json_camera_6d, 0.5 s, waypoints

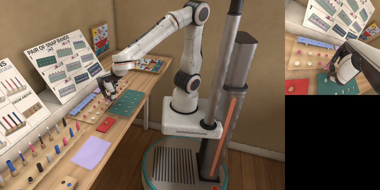R -182 16 1031, -1 81 59, -63 -46 62, 0, tips 24 51 154, 26 81 156, 9 62 99, -14 58 88, -30 56 80. Base. Camera 640, 0 -84 -54
{"arm": {"position": [-0.182, 0.016, 1.031], "rotation": [-0.778, 0.359, -0.515, -0.628, -0.464, 0.625], "gripper": 0.000, "thumb": [0.024, 0.051, 0.154], "index": [0.026, 0.081, 0.156], "middle": [0.009, 0.062, 0.099], "ring": [-0.014, 0.058, 0.088], "little": [-0.030, 0.056, 0.080]}, "base": [0.000, 0.000, 0.000]}

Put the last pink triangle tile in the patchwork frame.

{"arm": {"position": [-0.183, -0.070, 1.163], "rotation": [-0.768, 0.391, -0.507, -0.641, -0.474, 0.604], "gripper": 0.000, "thumb": [0.025, 0.052, 0.154], "index": [0.026, 0.080, 0.157], "middle": [0.009, 0.062, 0.099], "ring": [-0.014, 0.058, 0.088], "little": [-0.030, 0.056, 0.079]}, "base": [0.000, 0.000, 0.000]}
